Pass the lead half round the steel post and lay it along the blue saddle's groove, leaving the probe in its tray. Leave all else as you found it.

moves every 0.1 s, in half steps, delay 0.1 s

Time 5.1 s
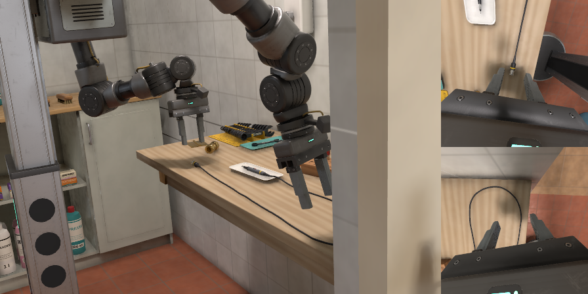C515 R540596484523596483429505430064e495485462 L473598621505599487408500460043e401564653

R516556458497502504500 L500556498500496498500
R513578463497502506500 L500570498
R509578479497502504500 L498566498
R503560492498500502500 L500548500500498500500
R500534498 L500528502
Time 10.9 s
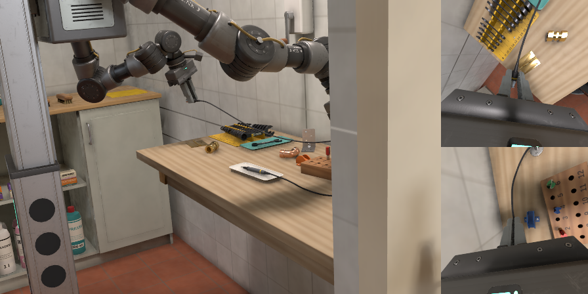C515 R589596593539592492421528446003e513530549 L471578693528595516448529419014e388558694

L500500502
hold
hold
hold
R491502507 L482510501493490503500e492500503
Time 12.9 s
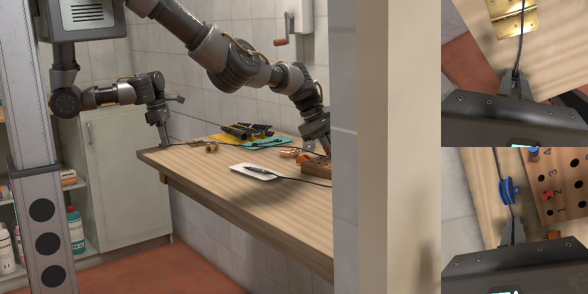C515 R573613605539592491420528447003e505537556 L445614686514599498485500401014e374565659

hold
R500496498500500500540 L500500498500500500515
R500488500500500500540
R500486500500500500540 L500500500
R500490500500500500540
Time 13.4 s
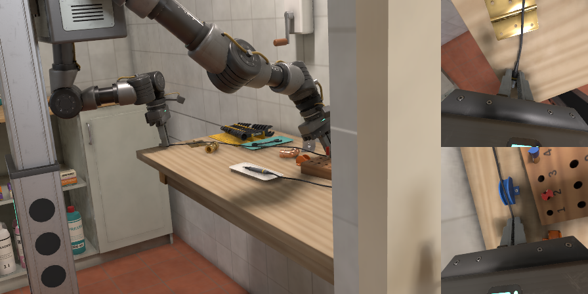C515 R573612605539592491420528447003e505537555 L445614686514599498485500401019e374565659

R500498500500500500540
R500500500500500500540
R500500500500500500529
hold
hold
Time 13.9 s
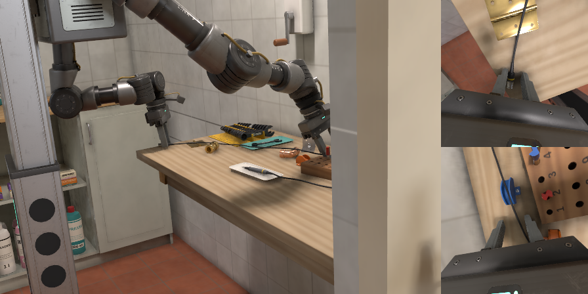C515 R574611605539592491420528446047e505537555 L445614686514599498485500401029e374565659

hold
hold
R494484499500500500519 L500484502500500500516
R490464497 L501468504
R485438494e493510477 L501448506
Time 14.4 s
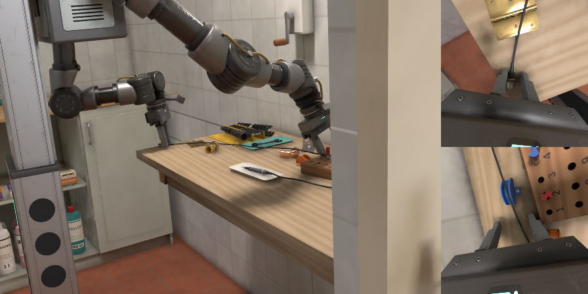C515 R573611605539592491420528446058e505538554 L445614686514599498485500401029e374565660

R483422492e491512480 L501434504
R483414490 L499426504
R487414490 L499428504
R491434493 L499444504
R495458495 L500464502
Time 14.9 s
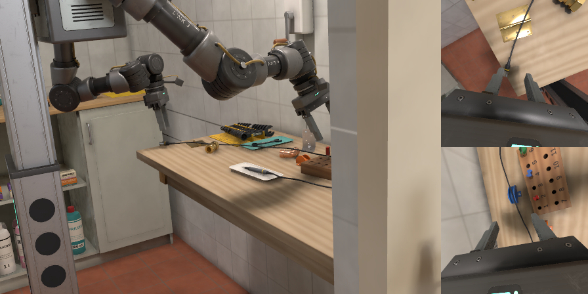C515 R569592603539592492421529446070e501542551 L446598688514599498485501401045e369561680

R496482497 L500482498
hold
R500498500
hold
hold
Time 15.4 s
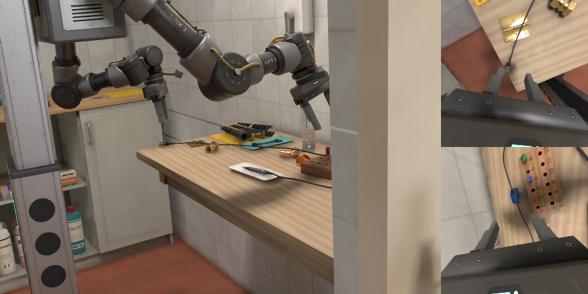C515 R569586603539592491421528446070e499543553 L446593688514599498485500401045e370560684

hold
hold
hold
hold
hold
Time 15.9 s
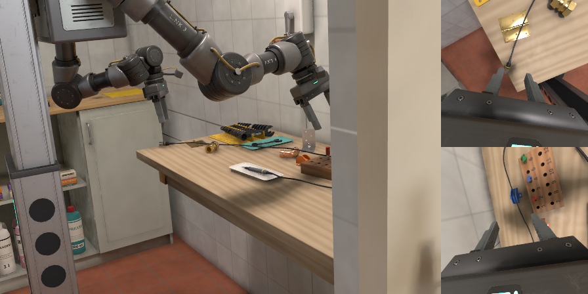C515 R569586603539592491420528446070e499543553 L446593688514599498485500401045e370560684

hold
hold
hold
hold
hold
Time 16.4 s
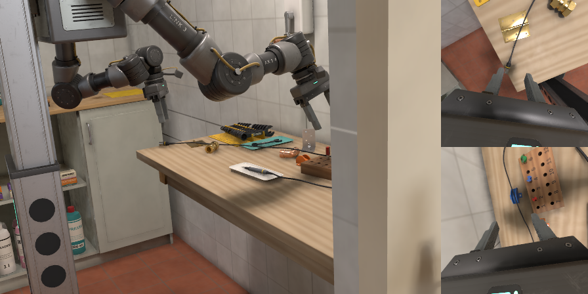C515 R569586603539592491420528446070e499543553 L446593688514599498485500401045e370560684

done
